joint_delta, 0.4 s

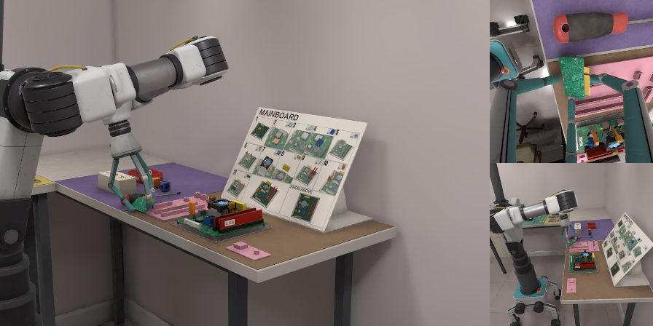R joints 108 5 -110 101 -89 85 -47, 428 51 23, 14 -25 -96, 76 -60 26, 49, tips 0 -31 199, 27 15 199, -27 16 199. Torso joints 271. Base. Camera -540 -1380 510, 67 71 -21, 73 -69 0

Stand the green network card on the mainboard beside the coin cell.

R490508505484519501470523t500489500i510506500m490505500 B500500500
